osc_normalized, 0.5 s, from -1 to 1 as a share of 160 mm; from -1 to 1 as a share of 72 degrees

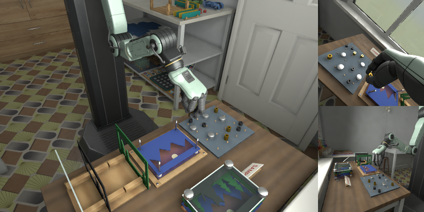R 635 45 825, 1 0 -100, 98 21 1, 5, tips 20 43 148, 31 65 150, 8 69 150, -13 52 67. Base. Camera 1057 -388 1304, -65 45 -61, 57 83 1

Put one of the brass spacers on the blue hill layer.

[-0.072, -0.301, 0.057, 0.000, 0.000, 0.000, 1.00, 0.000, 0.000, 0.000, 0.000, -0.007, -0.004, 0.000, 0.000, 0.000, 0.000, 0.000, 0.000, 0.000, 0.000, 0.000]
